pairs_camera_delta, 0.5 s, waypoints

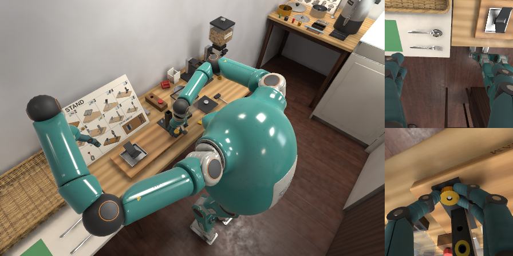R -82 19 1256, -13 49 86, -88 35 -33, 19, tips 0 -20 145, 12 15 146, -12 19 147. L -376 97 770, -4 61 79, 68 -57 47, 126, tips 0 75 145, 12 -74 147, -12 -74 147. Base. Camera 1059, 4 -62 -79

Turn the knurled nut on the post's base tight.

R: position x=+0 y=-1 z=+1 rotation rx=-1.1 ry=+14.9 rz=+18.8 grip=-14 thumb thumb_x=+0 thumb_y=+7 thumb_z=-3 index index_x=+0 index_y=-5 index_z=-2 middle middle_x=+0 middle_y=-6 middle_z=-2 | L: position x=+0 y=+0 z=+0 | base forward=+0 left=+0 turn_left=+0.0
